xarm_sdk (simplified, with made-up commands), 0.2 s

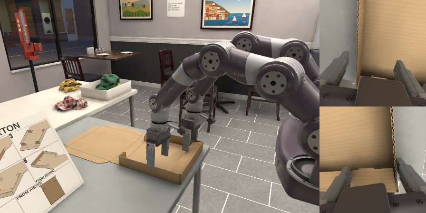R 485 -77 821, 0 18 -98, 2 -98 -18, 92. L 542 110 844, 1 8 -100, -5 -100 -8, 93. Base. Camera 172 768 1344, 45 -82 -36, -88 -48 -1
right.set_servo_cartesian([484.8, -76.5, 820.9, -169.6, -0.3, 1.0])
right.set_gripper_position(836)
left.set_servo_cartesian([542.0, 110.5, 843.7, -175.3, -0.1, -2.7])
left.set_gripper_position(845)
base.move(0.0, 0.0, 0.0)

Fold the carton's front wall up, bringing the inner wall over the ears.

right.set_servo_cartesian([482.9, -76.3, 817.7, -169.7, -0.3, 1.0])
right.set_gripper_position(829)
left.set_servo_cartesian([534.7, 107.1, 861.8, -177.8, 0.2, -11.2])
left.set_gripper_position(818)
base.move(0.0, -0.2, 0.0)
